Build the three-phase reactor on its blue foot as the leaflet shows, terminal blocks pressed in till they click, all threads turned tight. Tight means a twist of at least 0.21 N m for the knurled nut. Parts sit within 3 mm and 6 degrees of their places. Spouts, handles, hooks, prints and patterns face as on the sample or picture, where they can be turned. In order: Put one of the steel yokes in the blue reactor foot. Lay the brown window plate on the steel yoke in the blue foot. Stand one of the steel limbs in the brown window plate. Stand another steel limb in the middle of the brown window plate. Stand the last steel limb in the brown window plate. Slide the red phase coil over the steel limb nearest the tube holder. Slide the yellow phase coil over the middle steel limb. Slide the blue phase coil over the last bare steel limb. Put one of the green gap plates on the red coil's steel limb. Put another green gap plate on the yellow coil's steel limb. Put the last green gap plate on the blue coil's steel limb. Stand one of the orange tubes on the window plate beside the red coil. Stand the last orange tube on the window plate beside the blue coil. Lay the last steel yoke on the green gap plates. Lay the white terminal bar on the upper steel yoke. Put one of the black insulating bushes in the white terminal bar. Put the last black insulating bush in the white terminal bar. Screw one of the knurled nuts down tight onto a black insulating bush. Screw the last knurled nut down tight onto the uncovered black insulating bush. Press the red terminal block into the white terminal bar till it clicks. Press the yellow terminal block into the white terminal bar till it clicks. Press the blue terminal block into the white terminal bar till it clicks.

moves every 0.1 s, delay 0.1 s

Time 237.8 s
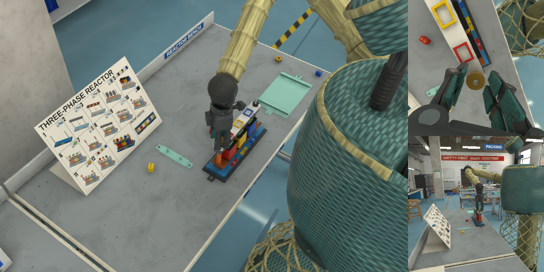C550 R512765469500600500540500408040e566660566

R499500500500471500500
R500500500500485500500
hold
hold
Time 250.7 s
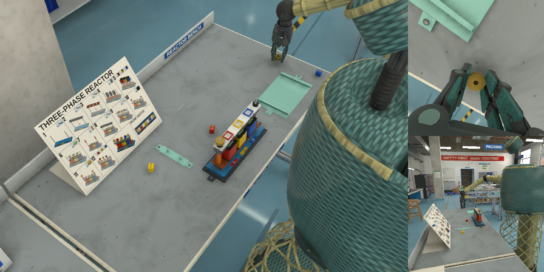C550 R580797616499600501403499523029e682686577

R484477457500482500500e506498497
R485478457499482500500e501497499
R485478457499482500500
R484479457499482500500
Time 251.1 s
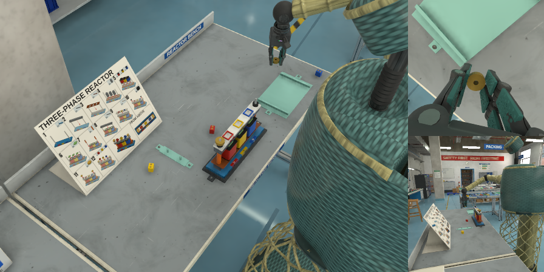C550 R573787597500600501400500497029e683685576

R484480457499482500500
R484480457499482500500
R484480457499482500500e490491503
R485480457499482500500e488491503
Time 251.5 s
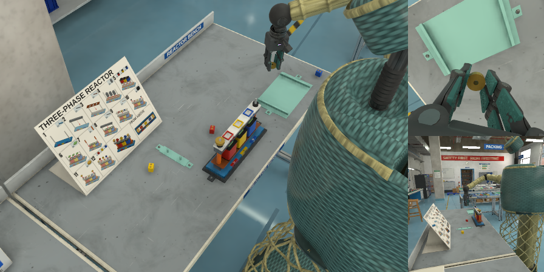C550 R567779579500600501405500470029e680681577

R484479457500482500500e484487504
R484479457500482499500e480485506
R484480457499482499500
R484480456499482500500
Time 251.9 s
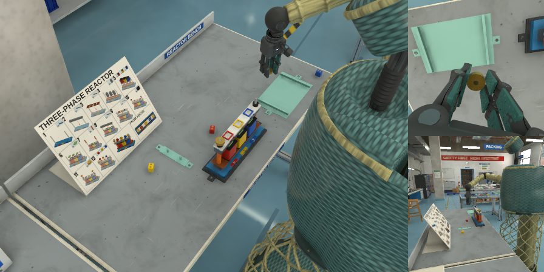C550 R560770560500600501416501445029e672674580

R484480456499482500500
R485481457499482500500e472483504
R484482457499482500500e470484504
R484482456499482500500e466482503
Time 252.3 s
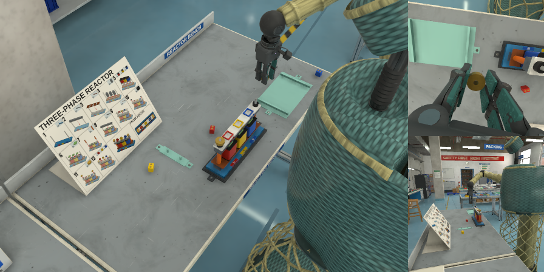C550 R554762542500600501434501424029e659666581

R483483456499482500500e461479502
R483486456499482500500e459480501
R485491458500483500500e459483501
R490501470500488501500
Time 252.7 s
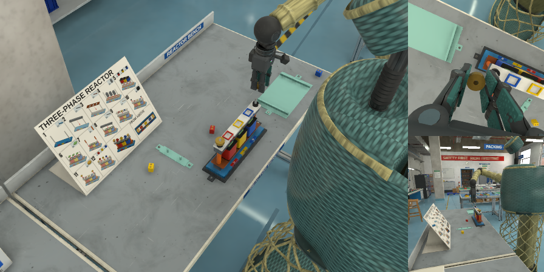C550 R547755523500600501457501410029e641658582

R494510484499493501500
R497509495
hold
hold
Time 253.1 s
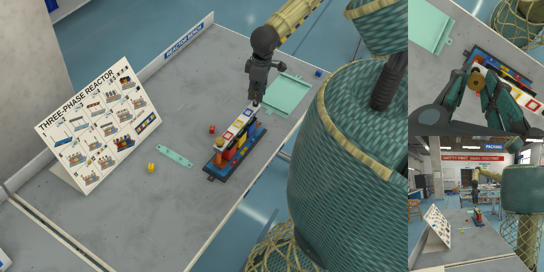C550 R545758516500600500466500406029e636658582

hold
R500501499
R500503500
R500505500
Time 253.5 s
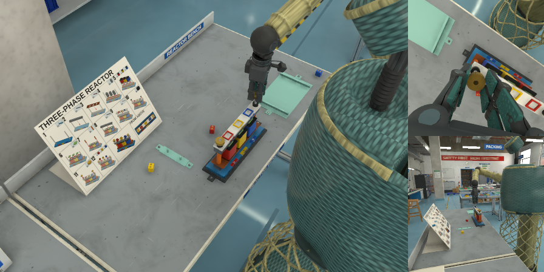C550 R545758516500600500466500406029e636658582

R500505500
R500505500
R500505500
R500506499
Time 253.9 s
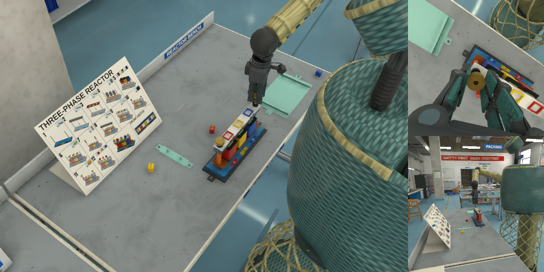C550 R545760516500600500466500406029e635659583

R500505499
R500505499
R500505499
R499505500
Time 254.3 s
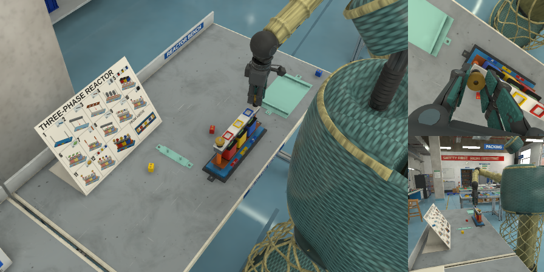C550 R545763516500600500466500406029e634660583

R499505500
R500503499
R500499499
hold
